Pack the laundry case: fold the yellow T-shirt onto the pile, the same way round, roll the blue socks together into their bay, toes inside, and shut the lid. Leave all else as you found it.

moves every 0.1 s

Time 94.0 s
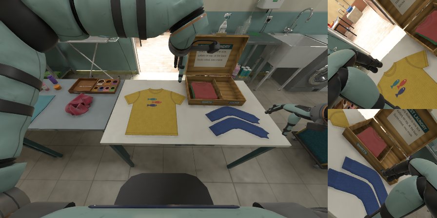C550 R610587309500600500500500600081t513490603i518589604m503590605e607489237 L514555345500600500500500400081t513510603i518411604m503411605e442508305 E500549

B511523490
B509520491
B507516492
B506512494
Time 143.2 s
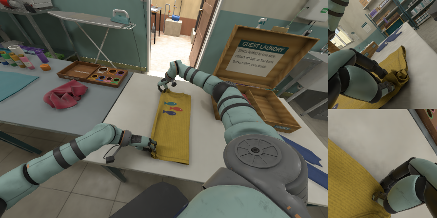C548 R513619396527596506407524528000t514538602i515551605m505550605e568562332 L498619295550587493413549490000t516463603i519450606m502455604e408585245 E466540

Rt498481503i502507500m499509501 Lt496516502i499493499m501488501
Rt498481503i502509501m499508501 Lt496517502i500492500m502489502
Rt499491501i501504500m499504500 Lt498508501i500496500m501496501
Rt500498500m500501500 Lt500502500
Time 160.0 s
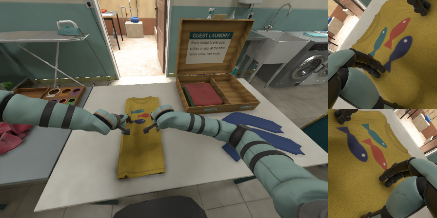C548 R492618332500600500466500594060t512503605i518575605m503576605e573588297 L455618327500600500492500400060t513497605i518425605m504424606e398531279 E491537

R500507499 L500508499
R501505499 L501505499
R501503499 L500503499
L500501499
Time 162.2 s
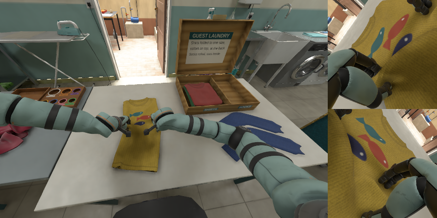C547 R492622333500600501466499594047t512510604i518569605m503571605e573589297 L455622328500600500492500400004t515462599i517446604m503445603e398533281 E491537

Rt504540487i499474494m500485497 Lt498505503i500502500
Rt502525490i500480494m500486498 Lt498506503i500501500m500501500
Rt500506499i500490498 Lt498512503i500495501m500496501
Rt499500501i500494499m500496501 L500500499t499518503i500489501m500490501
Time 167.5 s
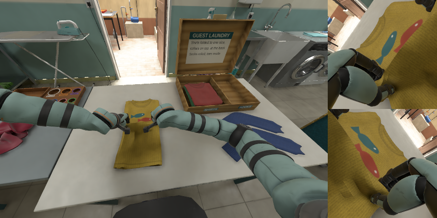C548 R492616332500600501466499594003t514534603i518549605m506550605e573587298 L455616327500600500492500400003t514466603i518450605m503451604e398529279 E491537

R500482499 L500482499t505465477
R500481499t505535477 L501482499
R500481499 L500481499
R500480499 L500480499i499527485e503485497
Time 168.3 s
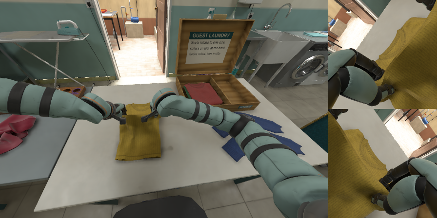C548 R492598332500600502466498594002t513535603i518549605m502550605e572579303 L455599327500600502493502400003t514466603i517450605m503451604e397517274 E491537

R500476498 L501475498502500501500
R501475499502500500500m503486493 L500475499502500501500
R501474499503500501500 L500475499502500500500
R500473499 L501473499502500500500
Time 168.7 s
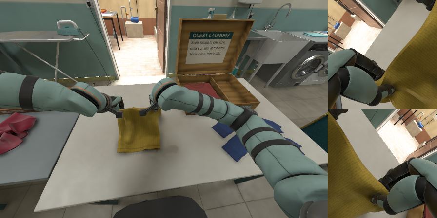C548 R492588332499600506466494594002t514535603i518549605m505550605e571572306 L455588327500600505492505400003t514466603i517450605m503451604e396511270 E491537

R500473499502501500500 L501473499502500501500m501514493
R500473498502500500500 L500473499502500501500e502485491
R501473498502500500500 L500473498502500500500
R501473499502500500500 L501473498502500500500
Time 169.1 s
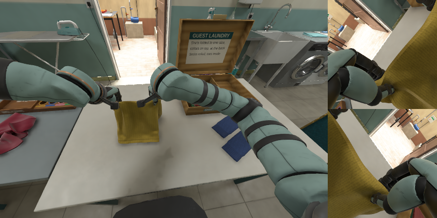C548 R492576332499600509467491594002t514535603i518549605m505550605e570564308 L455576327499600508492508401003t515466603i517450605m506451605e395504265 E491537

R500473499502500500500 L501473499502500501500
R500473499503500500500 L500474499502500501500
R501474498 L500475499502500500500
R501475498502500501500e497488502 L501475499503500500500
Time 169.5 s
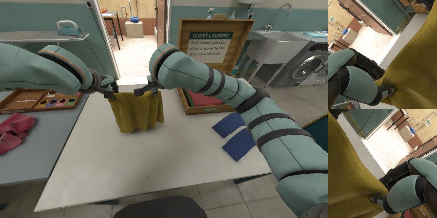C548 R492565332499599512466488593002t514535603i518549605m505550605e569554310 L455565327499599512492512401003t515466603i517450605m506451605e395500260 E491537

R501476499503500501500 L501476498503500501500
R501477499504500501500 L501477498504500501500
R500477499506500501500 L501477500506500501500i499528485
R500478500508500501500 L500478501508499501500
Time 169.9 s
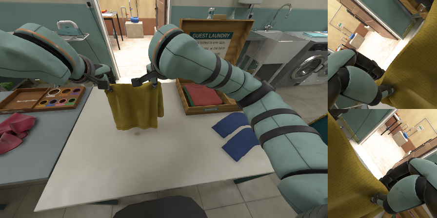C548 R492557332497598518467482593002t514535603i518550605m505550605e569549311 L455557327497598518492518402003t515465603i517450605m506451605e394497256 E491537

R500479501508500501500 L500479501508499501500
R500480502508500501500 L500480502508500501500
R500480503509500501500e496499501 L500479503509500501500e501496495
R500480503509500501500e495501501 L500480504508500501500e501496496
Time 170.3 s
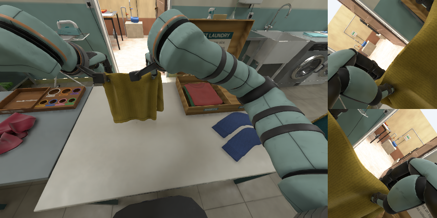C548 R492547335496595532467469589002t514535603i518550605m505550605e568545311 L455546329496595532492531405003t515465603i517450606m506451605e394495253 E491537

R500481503508500501500 L500482504508500501500e500498498
R500483503507500501500i498473485 L500483504507500501500
R500487502506500501500m499485492 L500487502506500501500
R500491502504500501500 L500490501505500501500
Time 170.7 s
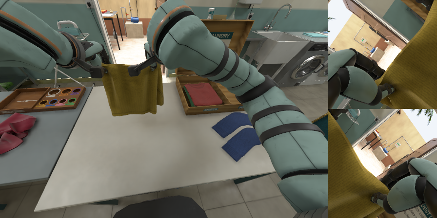C547 R491541337495591541467460586002t514535603i518550605m505550605e567544311 L455541332495591541491540409003t515465603i518449606m506450605e394494252 E491537

R500494501
R501497499501500500500 L501497500
hold
hold
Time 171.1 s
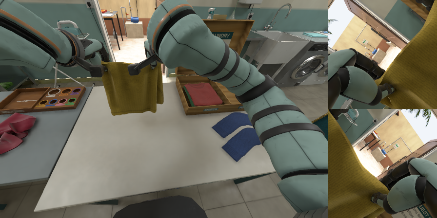C548 R492540337494591542467459585002t514535603i518550605m505550605e567544311 L455540332494591542491541409003t515465603i518449606m506450605e394494252 E491537

hold
hold
R501499498
R502499498 L502498498
hold
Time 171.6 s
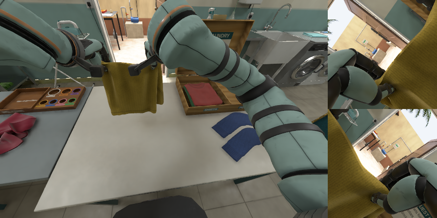C547 R492540337494591542467459585002t514535603i518550605m505550605e567544311 L455540332494591542491541409003t515465603i518449606m506450605e394494252 E491537

hold
hold
hold
hold
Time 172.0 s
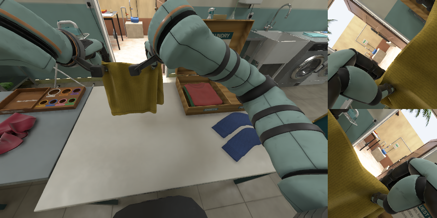C547 R492540337494591542467459585002t514535603i518550605m505550605e567544311 L455540332494591542491541409003t515465603i518449606m506450605e394494252 E491537

hold
L501499499
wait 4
R503497503502500500500 L503496503502500500500
R506495507504500501500 L505494507503500500500
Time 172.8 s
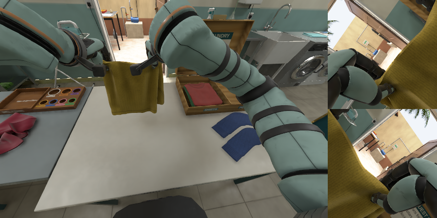C547 R492540338494590543467458585002t514535603i518550605m505549605e567545311 L456540333494590543491542410003t515465603i518449606m506450605e394494253 E491537

R509493512505500501500 L508493512505500501500
R510491515506500501500 L511492515507500501500
R511490517508500501500 L511491517508500501500
R512490518509500501500 L512490518508500501500
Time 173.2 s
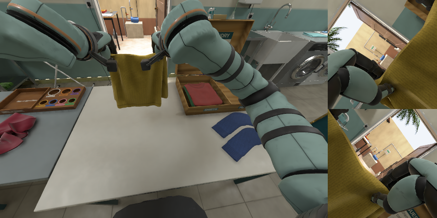C548 R496537345493586551468450580002t514535603i518550605m505550605e571548310 L459537340493586551490550414003t515465603i518449606m506450605e398494257 E491537

R512491517508500501500 L512490518508500501500
R510491515507500501500t505535477 L510491516508500501500
R508492512506500501500 L508492512506500501500
R506494509505500501500 L505494508505500500500
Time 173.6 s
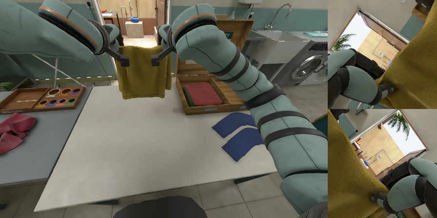C548 R501533353492580560469441574002t514536603i518550605m505550605e575550309 L464533348492580559490559420002t515464602i518449606m506450605e403495263 E491537

L503496503503500500500
L501498500
R500498498
hold
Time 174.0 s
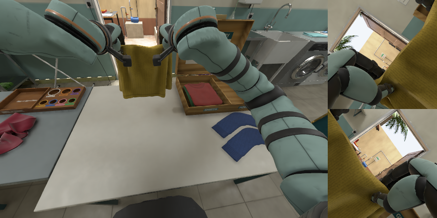C548 R501533354492579561469440573001t514536603i518550605m505550605e576550309 L464533349492579561489560421002t515464602i518449606m506450605e404495264 E491537

hold
hold
B500499500
B500494500
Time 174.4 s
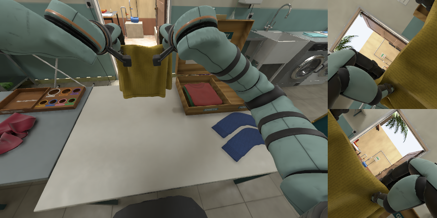C548 R501533354492579561469440573001t514536603i518550605m505550605e576550309 L464533349492579561489560421002t515464602i518449606m506450605e404495264 E491537

B500485500
B500475500
B500465499
B499456499
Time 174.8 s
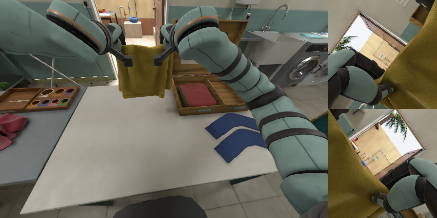C547 R502533354492579561469440573001t514536603i518550605m505550605e576550309 L465533349492579561490560421002t515464602i518449606m506450605e403495264 E491537

B499449499
B500443499
B500439499
B499436499
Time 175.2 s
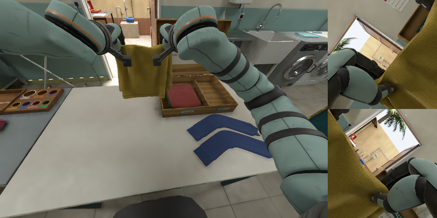C548 R501533354492579561469440573001t514536603i518550605m505550605e573550309 L465533349492579561490560421002t515464602i518449606m506450605e401495263 E491537

B499434499
B499434499
B499436499
B500440499
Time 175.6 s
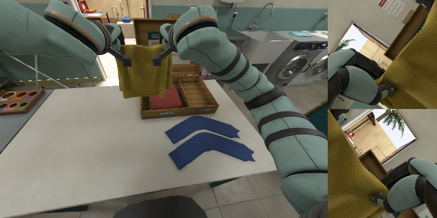C548 R501533354492579561469440573001t514536603i518550605m505550605e572550309 L464532349492579561489560421002t515464602i518449606m506450605e400495263 E491537

B500444499
B499450499
B499459499
B500468499
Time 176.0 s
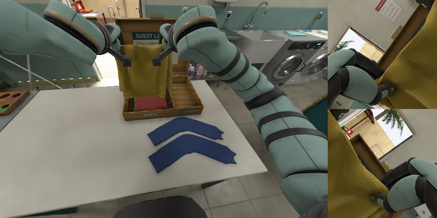C548 R501533354491579561469440573001t514536603i518550605m505550605e573550309 L464532349491579561489560421002t515464602i518449606m506450605e400495263 E491537

B500477500
B500487500
hold
hold
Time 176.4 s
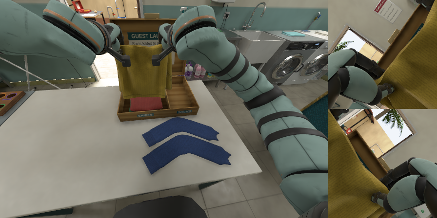C548 R501533354492579561469440573001t514536603i518550605m505550605e575550309 L464533349492579561489560421002t515464602i518449606m506450605e402495263 E491537

hold
hold
hold
hold
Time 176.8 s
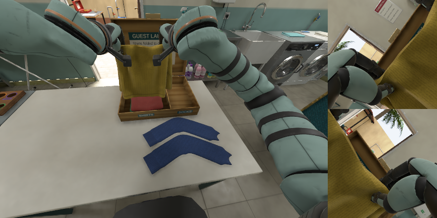C548 R501533354492579561469440573001t514536603i518550605m505550605e576550309 L464533349492579561489560421002t515464602i518449606m506450605e404495264 E491537

hold
hold
hold
hold
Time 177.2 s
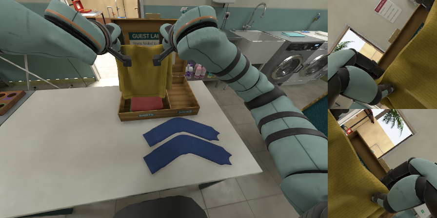C548 R501533354492579561469440573001t514536603i518550605m505550605e576550309 L464533349492579561489560421002t515464602i518449606m506450605e404495264 E491537

hold
hold
hold
hold
hold
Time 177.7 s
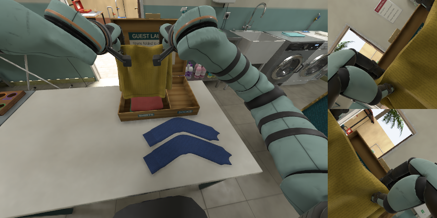C548 R501533354492579561469440573001t514536603i518550605m505550605e576550309 L464533349492579561489560421002t515464602i518449606m506450605e404495264 E491537

hold
hold
R500499501499499502500 L499499500500500498500
R500500503498499504500 L498500503499501496500
R499500505497498506500 L497500505499502494500
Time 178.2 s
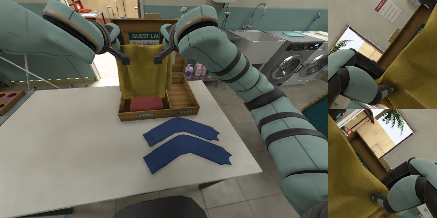C548 R501533355488580559470440574002t514536603i518550605m505550605e577551309 L464533350496580560491560420002t515464602i518449606m506450605e403496264 E491537

R498500507497498507500 L496501507499502492500
R498501509496498508500 L496502508499502491500
R499502509496497509500 L495502508498502490500
R499502509496497509500 L495501508498503490500
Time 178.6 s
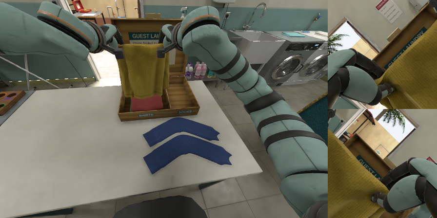C548 R500534359477581554474441577002t514536603i518550605m505550605e578554308 L463534354507581558496558419002t515464602i518449606m506450605e400500264 E491537

R499501509496497509500 L496501509499503490500
R498501509496497509500 L495502509499502490500
R498502510496497509500 L495502508498503490500
R498502510495497509500 L495502508498503490500
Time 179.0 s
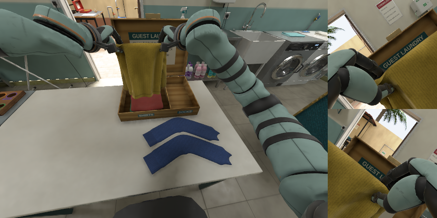C548 R498536364462580546479444580002t514536603i518550605m505550605e578557308 L461536359524580554502556417002t515465602i518449606m506450605e396504265 E491537

R498501509495497510500 L495502509499502490500
R499501508496497509500t505535476 L496501508499502490500
R499502508497498508500 L496501507499502491500
R499501506498498506500 L497501505499502493500
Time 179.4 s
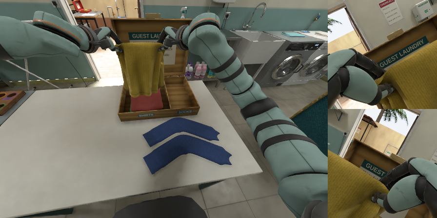C548 R497537368450577539483447583002t514536603i518550605m505550605e578560307 L459537363537577552507553416003t515465602i518449606m506450605e394509266 E491537

R500500503498498504500 L498500503499501495500
R500499501499499503500 L499499501
L500498499500500499500
hold
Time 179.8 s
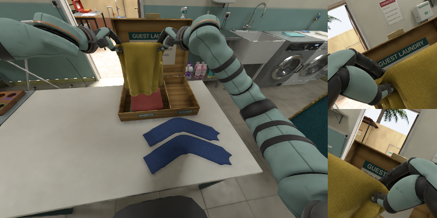C548 R497538369447576537483447583002t514536603i518550605m505550605e578561307 L459538364540576551508552415003t515465602i518449606m506450605e393510266 E491537

hold
hold
hold
hold
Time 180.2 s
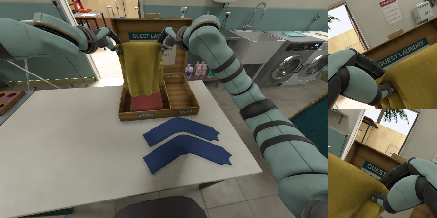C548 R497538369447576537483447583002t514536603i518550605m505550605e578562307 L459538364540576551508552415003t515465602i518449606m506450605e393510266 E491537

hold
hold
hold
hold
hold
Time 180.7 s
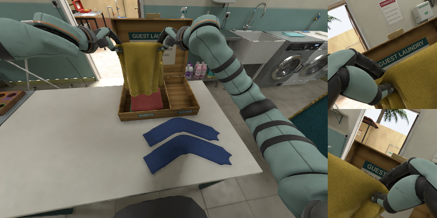C548 R497537369447576537483447583002t514536603i518550605m505550605e578561307 L459538364540576551508552415003t515465602i518449606m506450605e393510266 E491537

hold
hold
R500501504501501500500 L500502504501500500500
R499504510502501500500 L499505510502499500500e505506509
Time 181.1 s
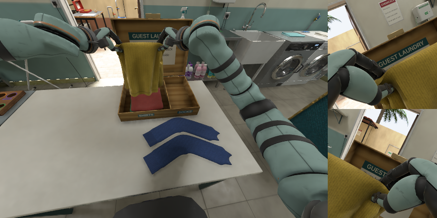C547 R497538370447576538483447583002t514536603i518550605m505550605e577562307 L459538365540576551508553415003t515465602i518449606m506450605e393511267 E491537

R498508516503501501500 L497508516504499500500
R498510520504502502500 L498510521505498500500
R498511523505502501500 L497511523505498500500
R498511524506502501500 L497510524506498500500
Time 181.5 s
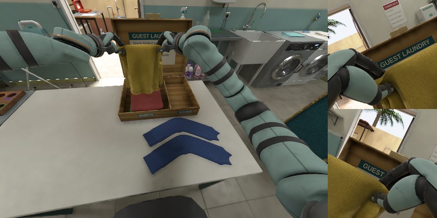C548 R496543379447573543486442580002t514536603i518550605m505550605e574565307 L458543374539573556510557419002t515464602i518449606m506450605e396517273 E491537

R497511523506503502500 L497510523506498500500
R497510523506503502500 L497509523506497500500
R497508522506502502500 L497508522507497500500
R498507521506502502500 L497507522507498500500e512521514
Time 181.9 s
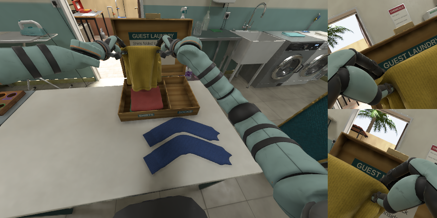C548 R494548391447568551490435576001t514536603i518551605m505550605e570568307 L456548385536568564512564424002t515464602i518449606m506450605e400527279 E491537

R497506521506503501500 L497506521506498500500e514519514
R497505520506503501500 L497505520506497500500
R497504519505502502500i498471484 L497504519506497500500
R498502519505502502500 L497503518506498500500
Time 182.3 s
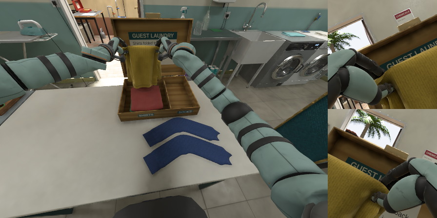C548 R493551401448563557493430571001t514536603i518551606m505550606e564568308 L455551395534563570514570430002t515464602i518449606m506450605e405535284 E491537

R498502518505503502500m500484492 L498502518506498500500
R498502517505503502500 L498503517505497500500m498515492
R498501517506502502500 L498502517505497500500
R498502516505502502500 L498501516506498500500
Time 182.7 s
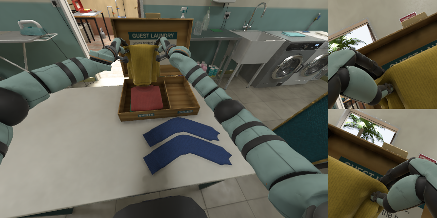C548 R492552410448557564497424565001t516536603i519550606m509550606e556566308 L454552404532557576516575436002t514464602i517449606m502450605e412543289 E491537

R498501514505502502500 L498500514506498500500i498530483
R499500512504502501500 L498499512505498499500
R499498509503502501500 L499499508504498499500
R499498505503502501500 L500499504503498500500
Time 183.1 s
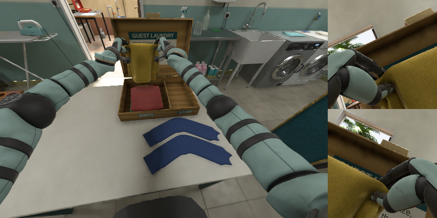C548 R491553416448552568500421561001t516536603i519551606m508550606e549562309 L453553411530552580518579442002t514464602i518449606m501450605e421549291 E491537

L500498501
L500497498
hold
hold
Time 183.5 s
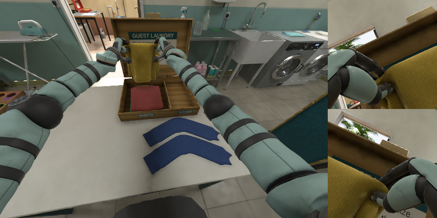C548 R490553417449551569501420560001t516536603i519551606m508550606e547562309 L452553412529551581518580443002t514464602i518449606m501450605e423551292 E491537

hold
hold
L501497496
R501498496 L501496494
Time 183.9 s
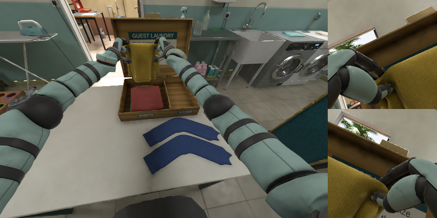C548 R490553417449551569501420560001t516536603i519551606m508550606e547562309 L453553412529551581518580443002t514464602i518449606m501450605e423551292 E491537

hold
hold
hold
hold
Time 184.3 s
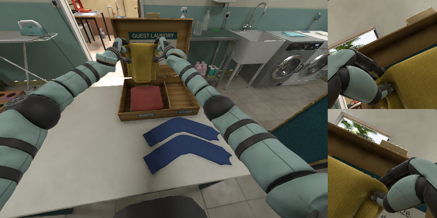C548 R490553417449551569501420560001t516536603i519551606m508550606e547562308 L453553411529551581518580443002t514464602i518449606m501450605e422550292 E491537

hold
hold
hold
hold
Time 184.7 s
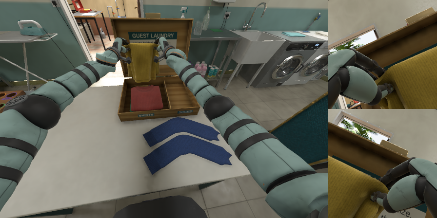C548 R490553417449551569501420560001t516536603i519551606m508550606e547562308 L453553411529551581518580443002t514464602i518449606m501450605e422550292 E491537

hold
hold
hold
R501501497 L500500497
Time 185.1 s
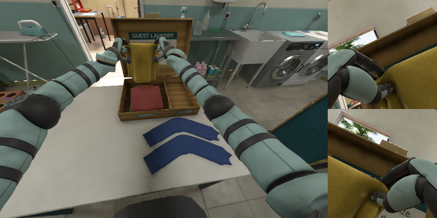C548 R490553417449551569501420560001t516536603i519551606m508550606e547562308 L453553411529551581518580443002t514464602i518449606m501450605e422550292 E491537

R501504497499500500500 L500503497499500500500
R501507497 L501507496
R501510496498500500500 L501509495498500499500
R501512495497500499500 L500512494497500499500
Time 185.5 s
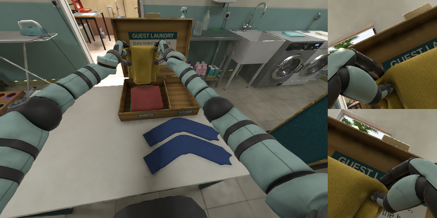C548 R491556417449552569501421561001t516536603i519551606m508550606e547564308 L453556411529552580518579442002t514464602i518449606m501450605e422552292 E491537

R501513494497500499500 L500513493497500500500
R501514491497499499500 L501513491497500501500
R502514488496499498500 L502513489496500501500e493498498
R503515485496500498500 L502514486496500501500e490497497
